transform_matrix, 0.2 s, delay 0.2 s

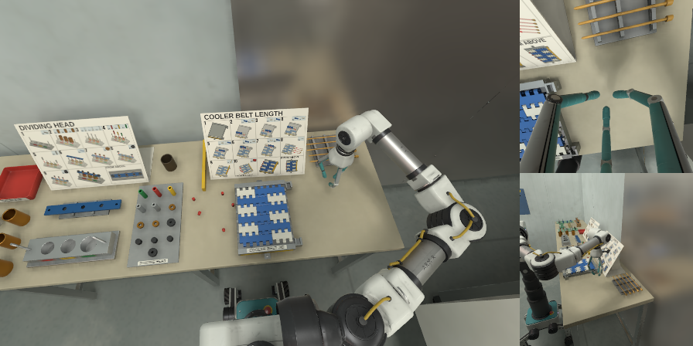R 514 -336 111, 0 -1 -100, -64 -77 0, 30, tips 0 -22 200, 18 11 199, -18 10 199. Base. Head -6 60. Camera 69 -13 993, 49 -5 -87, -10 -99 0
matrix: 0.766 -0.643 0.002 0.514 -0.643 -0.766 -0.008 -0.336 0.007 0.005 -1.000 0.111; gripper: 0.030; thumb: 0.000 -0.022 0.200; index: 0.018 0.011 0.199; middle: -0.018 0.010 0.199
base: 0.000 0.000 0.000
head: -0.100 1.050

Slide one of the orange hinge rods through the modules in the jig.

matrix: 0.764 -0.645 0.001 0.514 -0.645 -0.764 -0.002 -0.343 0.002 0.001 -1.000 0.108; index: 0.019 0.011 0.199
base: 0.000 -0.003 0.000
